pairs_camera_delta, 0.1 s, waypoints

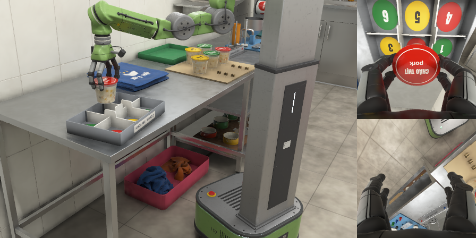R 613 -493 2143, -2 91 41, -98 7 -21, 126, tips 18 -74 147, 18 74 147, -18 74 147, -18 -74 147. L -276 -136 1431, -2 92 40, -41 36 -84, 75, tips 19 48 147, 18 -44 147, -18 -44 147, -18 43 147. Base. Camera 610, 2 -91 -40

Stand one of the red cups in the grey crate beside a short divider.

R: position x=+0 y=+0 z=+0 rotation rx=-0.2 ry=-0.6 rz=+0.2 index index_x=+0 index_y=+0 index_z=+0 middle middle_x=+0 middle_y=+0 middle_z=+0 | L: position x=+0 y=+13 z=+7 rotation rx=+0.3 ry=+0.5 rz=+0.1 grip=-15 thumb thumb_x=+0 thumb_y=-16 thumb_z=-1 index index_x=+0 index_y=+28 index_z=-5 middle middle_x=+0 middle_y=+27 middle_z=-5 ring ring_x=+0 ring_y=-27 ring_z=-5 | base forward=+0 left=+0 turn_left=+0.0
